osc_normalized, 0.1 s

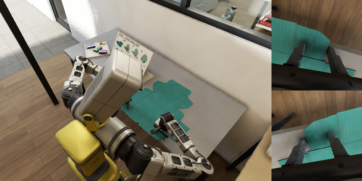R 353 -148 795, 1 8 -100, 5 100 8, 50. L 370 188 795, 0 -8 -100, 6 100 -8, 50. Base. Camera -140 -371 1791, 50 45 -74, 67 -74 0

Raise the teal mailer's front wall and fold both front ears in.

[0.001, 0.013, -0.003, 0.000, 0.000, 0.000, 0.09, -0.004, -0.015, -0.001, 0.000, 0.000, 0.000, 0.09, 0.000, 0.000, 0.000]
